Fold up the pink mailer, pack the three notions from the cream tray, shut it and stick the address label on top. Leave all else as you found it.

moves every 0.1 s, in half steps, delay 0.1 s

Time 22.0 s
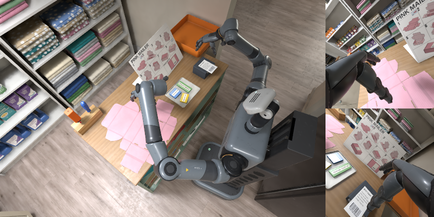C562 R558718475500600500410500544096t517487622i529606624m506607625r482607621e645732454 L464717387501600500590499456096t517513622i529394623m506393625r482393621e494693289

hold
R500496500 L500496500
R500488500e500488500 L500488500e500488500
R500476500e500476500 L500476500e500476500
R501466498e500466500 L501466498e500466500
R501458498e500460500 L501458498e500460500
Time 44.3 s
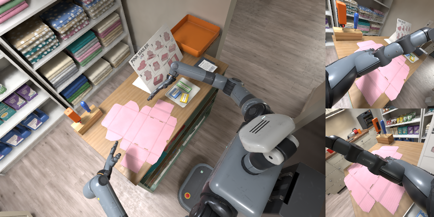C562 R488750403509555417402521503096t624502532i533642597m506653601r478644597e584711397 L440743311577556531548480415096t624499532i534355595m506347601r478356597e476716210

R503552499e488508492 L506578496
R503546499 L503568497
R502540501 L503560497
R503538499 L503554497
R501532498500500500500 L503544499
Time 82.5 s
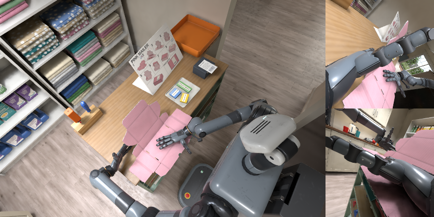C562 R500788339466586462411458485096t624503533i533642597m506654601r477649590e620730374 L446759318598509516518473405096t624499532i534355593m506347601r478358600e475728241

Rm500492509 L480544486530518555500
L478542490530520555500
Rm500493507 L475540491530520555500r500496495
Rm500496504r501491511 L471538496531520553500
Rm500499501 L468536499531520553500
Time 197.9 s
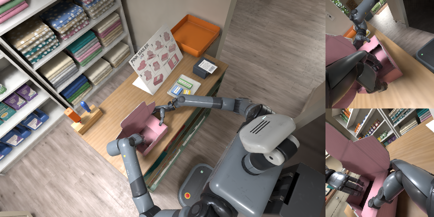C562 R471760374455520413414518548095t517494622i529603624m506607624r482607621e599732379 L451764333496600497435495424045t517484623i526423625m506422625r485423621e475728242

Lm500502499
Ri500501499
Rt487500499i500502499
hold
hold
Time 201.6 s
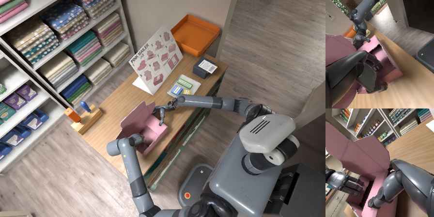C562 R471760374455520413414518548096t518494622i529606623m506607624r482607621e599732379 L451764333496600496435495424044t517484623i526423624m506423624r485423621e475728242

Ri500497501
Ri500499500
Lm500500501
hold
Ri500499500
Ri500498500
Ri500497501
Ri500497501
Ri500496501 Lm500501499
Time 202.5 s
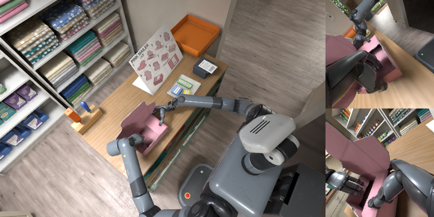C562 R471760374455520413414518548095t518494622i529602624m506607624r482607621e599732379 L451764333496600496435495424044t517484623i526423624m506423625r485423621e475728242

Ri500495501
Ri500496501
Ri500496501
Rt489500499i500496501 Lm500501500
Ri500496501
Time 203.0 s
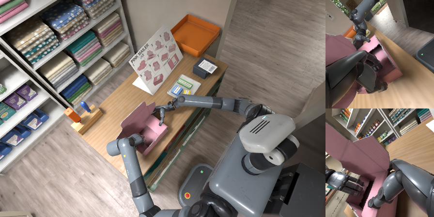C562 R471760374455520413414518548093t518494622i528598625m506607624r482607621e599732379 L451765333496600496435495424044t517484623i526423624m506423624r485423621e475728242

Ri500496501
Ri500496501
hold
hold
hold
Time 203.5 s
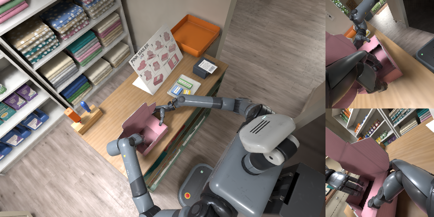C562 R471760374455520413414517548092t518493623i528596626m506607624r482607621e599732379 L451764333496600496435495424044t517484623i526423624m506423624r485423621e475728242

hold
hold
hold
Rt488501499
Ri500498500
hold
Ri500499500
hold
hold
Rt488501499
Rt488502499i500498501 Lm500502500
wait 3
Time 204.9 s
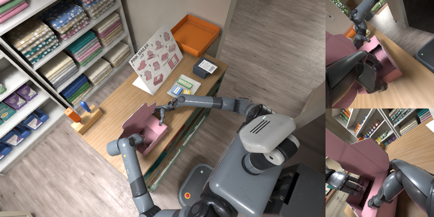C562 R471760374455520413414517548091t518494623i528596626m506607624r482607621e599732379 L451764333496600496435495424044t517484623i526423624m506423625r485423621e475728242

Rt488503499
Ri500499500
Rt488503500i500500499
Rt488500498
Ri500501500
Rt488501498 Lm500501500
Rt488501499i500499500 L497500501507502508500
Rt488501499i500498500 L499498502516502518500
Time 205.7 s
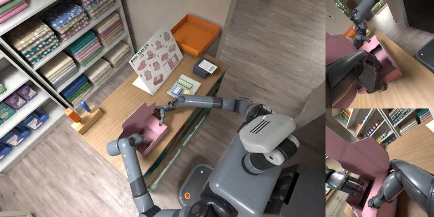C562 R471760374455520413414517548092t518494622i528598626m506607624r482607621e599732379 L451764333496600497435495424044t517484623i526423624m506423625r485423621e476729241

Rt488501499 L499498502523502526500
L499498502525502527500
Ri500498501 L499498502525502527500
L498498504525502527500m500499500
Ri500497501 L498498504525502527500
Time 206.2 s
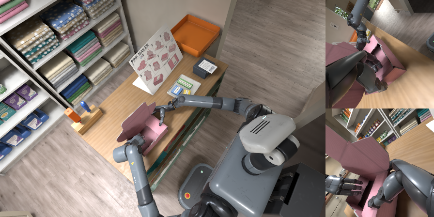C562 R471760374455520413414517548092t518494623i528598625m506607624r482607621e599732379 L450764334476596517435497424044t517484623i526423625m506424625r485423621e482732232

L499498502525502527500
L499500502525502527500
Ri500498500 L498500504525502527500
Rt488502499 L498502504525502527500
Ri500499500 L498502504523502526500t500499500
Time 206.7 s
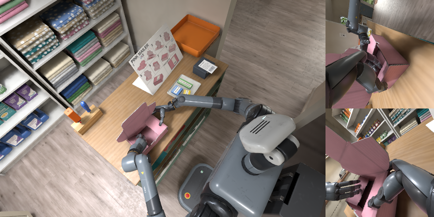C562 R471760374455520413414517548092t518494623i528597626m506607624r482607621e599732379 L449762335455580539434499425045t517484623i526423625m506423625r485423621e491736222

L499502502516502518500e533510484
L499502502507500510500
Li500501501
hold
Lt499499500i500502500
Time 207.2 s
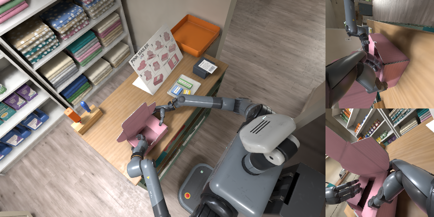C562 R471760374455520413414517548092t518494623i528597625m506607624r482607621e599732379 L449762336445568549434500425045t517484623i526422625m506423625r485423621e498738219

hold
Ri500498500
hold
Ri500497501 Lm500504500r500504500
L496502500i500501500m500505500r500505500
L495502498m500505500r500505500
L495502498m500505500r500505500
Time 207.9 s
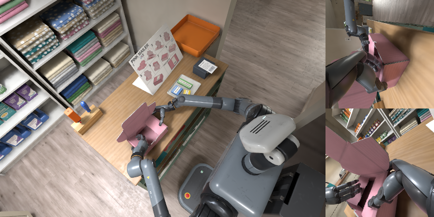C562 R471760374455520413414517548092t518494623i528597626m506607624r482607621e599732379 L448762336445568549434500425043t516484623i526423625m506426625r485426621e498738219

L495502498m500505500r500505500
Ri500498500 L495502498m500505500r500505500
Ri500499500 L495502498t501500500m500505500r500505500
L495502498m500505500r500505500
L494502495i500501500m500505500r500505500
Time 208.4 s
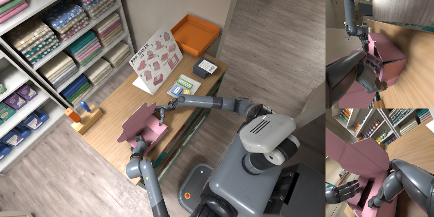C562 R471760374455520413414517548092t518494623i528596626m506607624r482607621e599732379 L447762334445568549433500425039t517483624i526422625m506434625r486434621e497737218

Ri500499500 Lm500505500r500506500
L495502498i500501500m500505500r501506500
Rt488502499 L493502497m500505500r501506500
L494502495t500497500m500501500r500498500
L492504494t500492499i500504499m500503498r499494500
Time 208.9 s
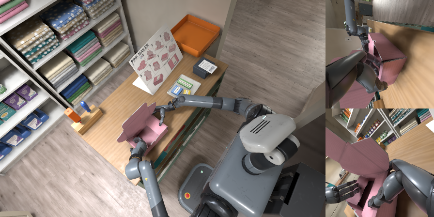C562 R471760374455520413414517548091t518494623i528597625m506607624r482607621e599732379 L447762333445568549433500425037t517483624i527420625m506438626r486442621e497737217

Lt500492499
hold
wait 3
Ri500498500
Ri500498501
hold
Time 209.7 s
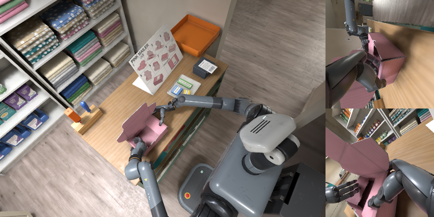C562 R471760374455520413414517548091t518494623i528597625m506607624r482607621e599732379 L446762333445568549433500425029t517475623i526422624m506437625r486436621e497737217

Ri500497501
hold
Ri500498500
Ri500499500
hold
Ri500499500
Ri500499500
Ri500499500
Ri500499500
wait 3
Rt487502499
hold
hold
Ri500498501
hold
hold
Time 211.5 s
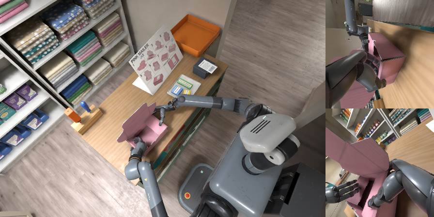C562 R471760374455520413414517548091t518494623i528597626m506607624r482607621e599732379 L446762333445568549433500425029t517475623i526422624m506437625r486436621e497737217

hold
hold
Ri500499500
hold
Ri500500499
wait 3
